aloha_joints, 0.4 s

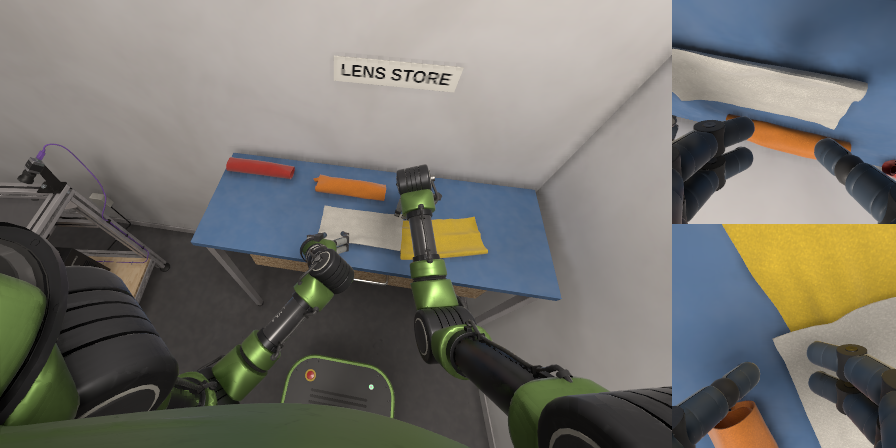R joints -14 19 87 -21 -67 -149, 645 -118 915, 5 0 -100, -96 26 -5, 32, tips 0 -25 146, 12 24 147, -12 24 147. L joints -34 -14 119 -48 -87 -44, 487 87 938, 72 -18 -67, 8 98 -18, 41, tips 0 30 146, 12 -28 147, -12 -28 147. Torso joints 680. Base. Camera 100 12 1670, 51 9 -86, 17 -99 0
[-0.600, -0.240, 2.072, -0.846, -1.516, -0.761, 0.32, 0.000, 0.030, 0.146, 0.012, -0.028, 0.147, -0.012, -0.028, 0.147, -0.245, 0.332, 1.511, -0.358, -1.177, -2.602, 0.25, 0.000, -0.025, 0.146, 0.012, 0.024, 0.147, -0.012, 0.024, 0.147, 0.680, 0.000, 0.000, 0.000]

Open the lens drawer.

[-0.741, -0.321, 2.107, -0.770, -1.604, -0.298, 0.34, 0.000, 0.030, 0.146, 0.012, -0.029, 0.147, -0.012, -0.029, 0.147, -0.245, 0.332, 1.511, -0.358, -1.177, -2.602, 0.25, 0.000, -0.025, 0.146, 0.012, 0.024, 0.147, -0.012, 0.024, 0.147, 0.680, 0.000, 0.000, 0.000]
